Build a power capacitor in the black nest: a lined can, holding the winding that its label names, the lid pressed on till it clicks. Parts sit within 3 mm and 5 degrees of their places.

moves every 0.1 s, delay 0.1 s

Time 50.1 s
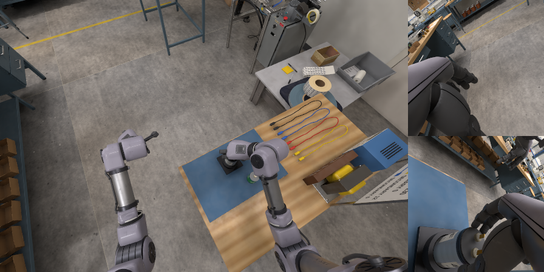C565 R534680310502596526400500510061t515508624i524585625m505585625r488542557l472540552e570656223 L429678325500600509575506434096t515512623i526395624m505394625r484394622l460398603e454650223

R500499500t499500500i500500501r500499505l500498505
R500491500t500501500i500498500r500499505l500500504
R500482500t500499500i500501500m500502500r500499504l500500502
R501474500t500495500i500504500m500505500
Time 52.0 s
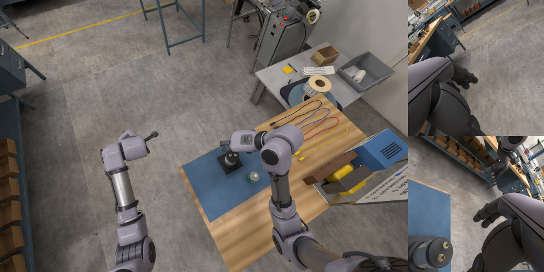C565 R534657310502596527401500510090t515494624i525599625m505599625r489540566l473537559e570655234 L429678325500600509575506434096t515512623i526395624m505394625r484394622l460398603e454650223

done
